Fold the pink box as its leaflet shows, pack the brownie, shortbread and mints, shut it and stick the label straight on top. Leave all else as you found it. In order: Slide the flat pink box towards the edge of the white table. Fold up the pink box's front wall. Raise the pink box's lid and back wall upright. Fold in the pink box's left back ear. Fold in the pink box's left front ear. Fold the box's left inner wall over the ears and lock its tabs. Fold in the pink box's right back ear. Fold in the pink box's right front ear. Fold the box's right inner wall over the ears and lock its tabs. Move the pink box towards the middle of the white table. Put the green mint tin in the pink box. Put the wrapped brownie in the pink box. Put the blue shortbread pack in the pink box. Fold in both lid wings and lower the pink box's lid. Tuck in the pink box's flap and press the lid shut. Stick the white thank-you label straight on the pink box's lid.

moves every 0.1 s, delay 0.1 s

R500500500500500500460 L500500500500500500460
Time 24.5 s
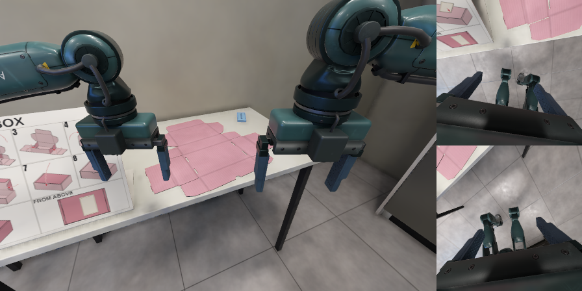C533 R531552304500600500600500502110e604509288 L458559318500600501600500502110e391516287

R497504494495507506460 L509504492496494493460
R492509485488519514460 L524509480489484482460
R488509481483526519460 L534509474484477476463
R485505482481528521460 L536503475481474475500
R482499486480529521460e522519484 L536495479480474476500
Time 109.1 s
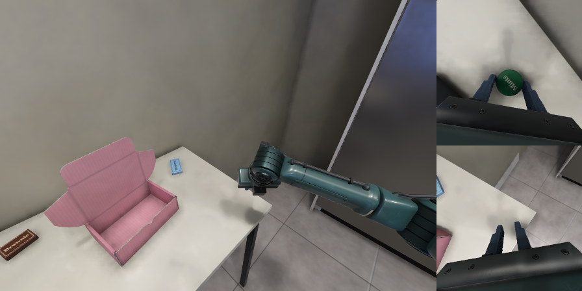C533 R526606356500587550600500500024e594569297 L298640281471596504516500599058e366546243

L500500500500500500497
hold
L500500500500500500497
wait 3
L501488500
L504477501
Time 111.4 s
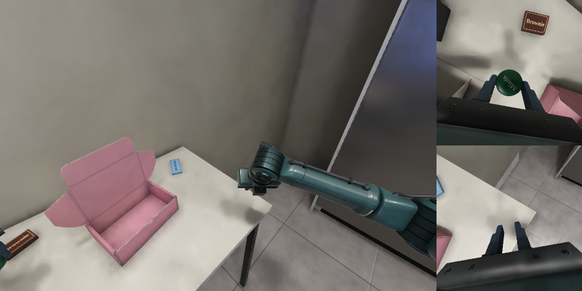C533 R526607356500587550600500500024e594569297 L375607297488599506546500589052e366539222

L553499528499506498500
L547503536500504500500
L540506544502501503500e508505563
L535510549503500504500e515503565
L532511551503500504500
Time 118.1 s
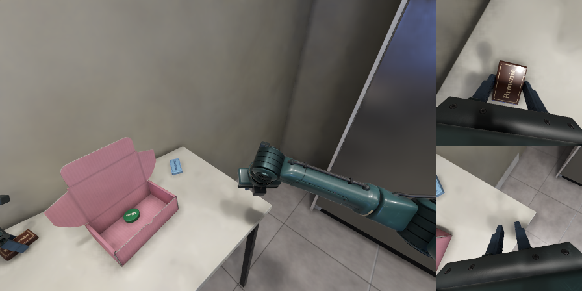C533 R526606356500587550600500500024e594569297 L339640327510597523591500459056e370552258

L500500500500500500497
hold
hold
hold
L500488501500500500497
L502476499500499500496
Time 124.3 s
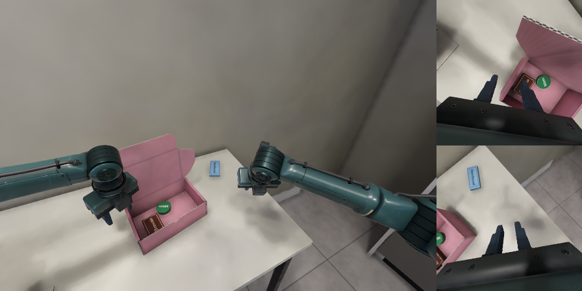C533 R526606356500587550600500500024e594569297 L427608332478597514554500584049e380545280

B512485543
B508490529
B504495514
B502496508
B501492516
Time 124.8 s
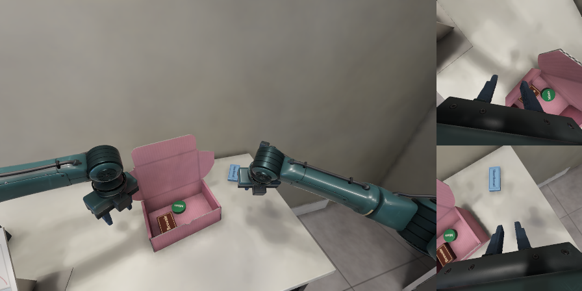C533 R526606356500587550600500500024e594569297 L427608332478597514554500584049e380545279

B502485532
B504478547
B506473557
B507469565
B507466571
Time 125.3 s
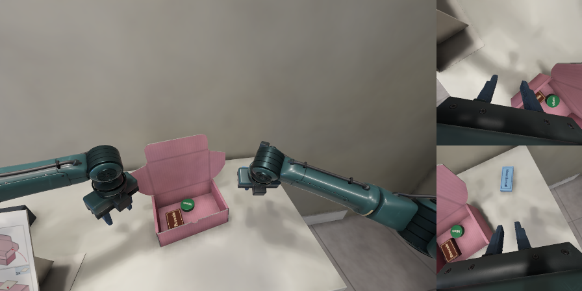C533 R526606356500587550600500500024e594569297 L427608332478597514554500584049e380545280

B507466573
B507467571
B506469565
B505473557
B504478547
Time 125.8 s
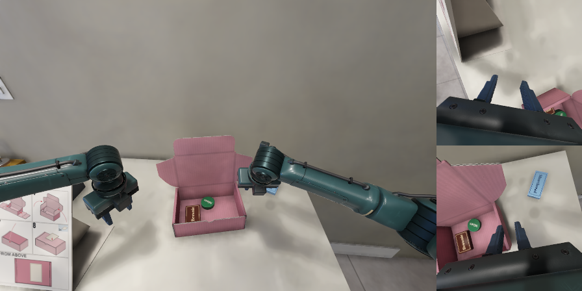C533 R526606356500587550600500500024e594569297 L427608332478597514554500584049e380545280

B503485534
B502492519
hold
hold
hold
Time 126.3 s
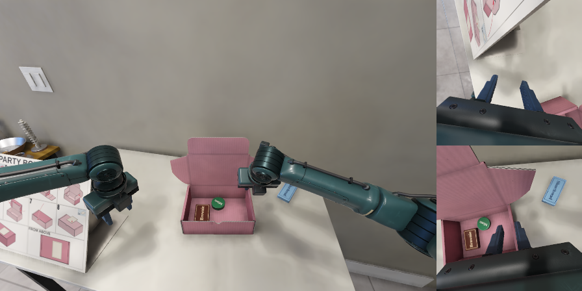C533 R526606356500587550600500500024e594569296 L427608332478597514554500584049e380545280

hold
hold
R523508500497507501540
R547516501495514502500
R557521506494517502500
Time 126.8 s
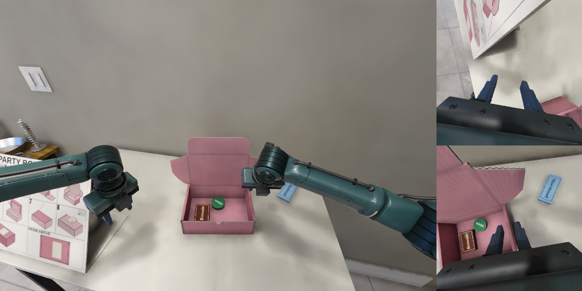C533 R533609356503588547600501493028e596569295 L428608332478597514554500584049e380545280

R554521511493518502500
R550521518493519502500
R547522525493519502500e501498500
R542522532493518503500
R536520537494518503500
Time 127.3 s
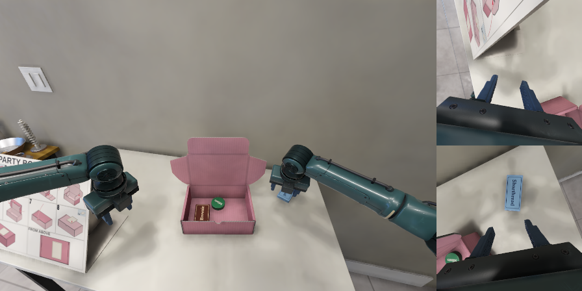C533 R560620365512594533592502460064e603570290 L427608332478597514554500584049e380545280

R528518538495516502500
R522515538495514501500
R514511529496510501500
R506505515
R501501505
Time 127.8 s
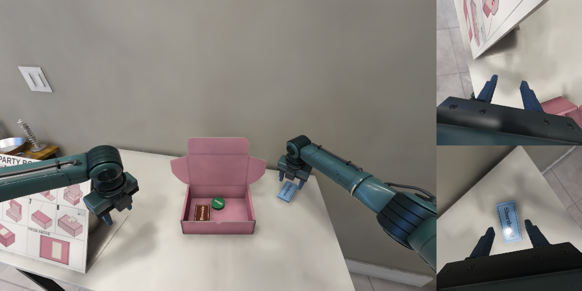C533 R572629383515597520579500439064e589569300 L427608332478597514554500584049e380545280

hold
hold
hold
hold
R499512499
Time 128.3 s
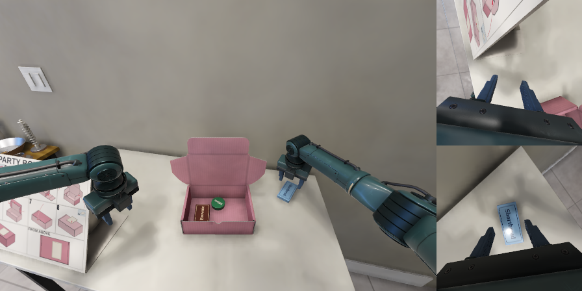C533 R572629383516597520579500439064e587569301 L427608332478597514554500584049e380545280

R498525499500501500497
R498529499
R500525499
R500515499
hold
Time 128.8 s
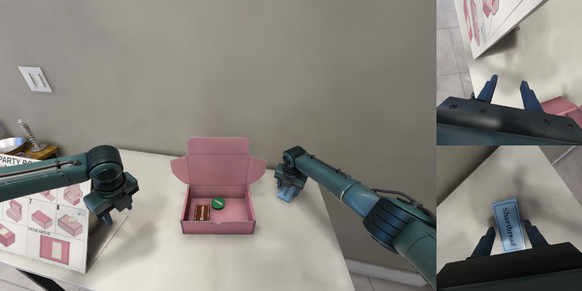C533 R572640383516597520579500438061e583573300 L427608332478597514554500584049e380545280

hold
R500499500500499500497
hold
R500500500500500500497
hold
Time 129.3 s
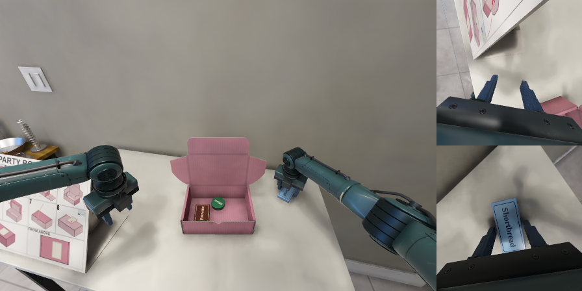C533 R572640383516597520579500439055e583573300 L427608332478597514554500584049e380545280

R500500501500500500497
hold
R500500500500500500497
hold
R500500500500500500497
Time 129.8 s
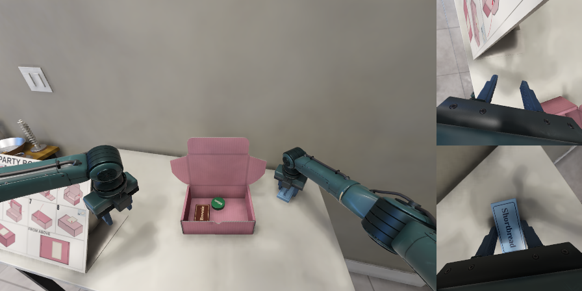C533 R572640383516597520579500439049e583573300 L427608332478597514554500584049e380545280

R500500500
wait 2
R500488500
R499477497
R491474484500496500500e526494491
R482479468500491500500
R476481458500488500500
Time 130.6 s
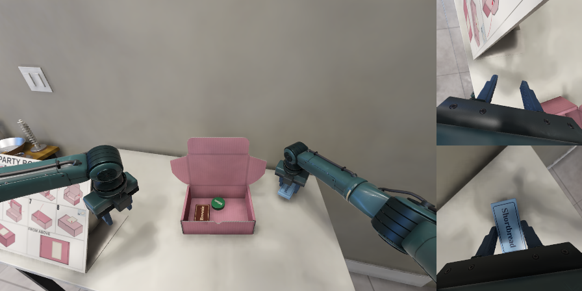C533 R570633380515597521580500441049e589571299 L427608332478597514554500584049e380545280

R470479454500486500500
R463478453499484500500
R458479454499483500500
R454480457499483500500e504498498
R450481462499482500500e495498505
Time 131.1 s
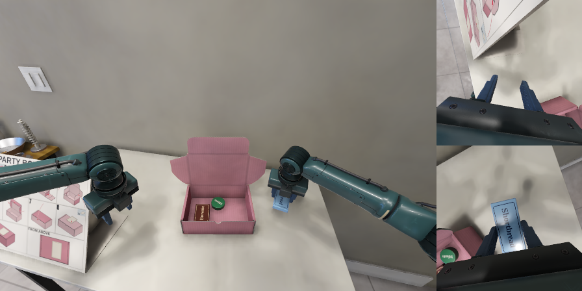C533 R553622357510596525593500464049e602572290 L427608332478597514554500584049e380545280

R445485474499482500500e482500513
R441492492499483500500e468502521
R441499511499486501500
R445506527500489501500
R458507529500493500500
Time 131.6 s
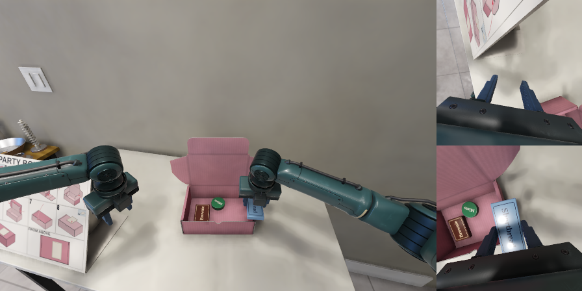C533 R525616348502597526600500493049e590572298 L427608332478597514554500584049e380545280

R478504517500496500500
R493501506
hold
hold
hold
